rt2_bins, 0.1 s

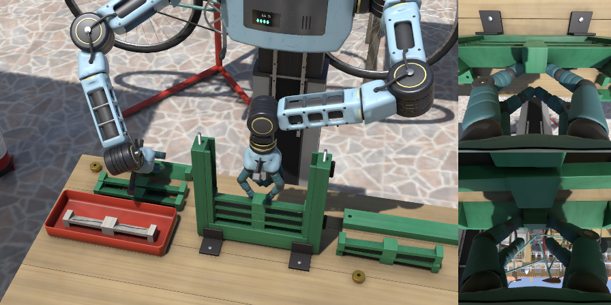R 263 -332 807, -71 0 -71, 0 -100 0, 32, tips 18 -24 132, 19 25 131, -19 24 131, -19 -24 131. L 399 3 912, 3 1 -100, 1 -100 -1, 26, tips 19 21 130, 19 -21 131, -19 -6 126, -19 6 126. Base. Camera 1379 158 1987, -70 -17 -69, -22 98 -2

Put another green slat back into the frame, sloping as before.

0 128 128 128 128 128 128 223 128 129 127 128 126 126 128 126 126 128 130 126 128 128 128 128 128 128 185 128 130 128 128 126 128 128 126 128 128 130 128 128 128 128
